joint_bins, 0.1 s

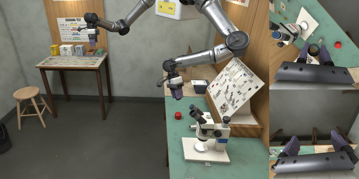R joints 35 25 -26 95 -141 114 51, 541 -253 1204, 1 1 -100, -39 -92 -1, 94. L joints -9 59 -32 116 26 -91 -139, 266 437 1037, -6 41 -91, -4 -91 -41, 33. Torso joints 667. Base. Camera 836 1172 1587, -34 -80 -49, -91 41 -3

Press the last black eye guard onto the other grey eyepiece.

128 128 128 128 128 128 128 255 134 130 135 119 137 120 122 63 128 128 128 128
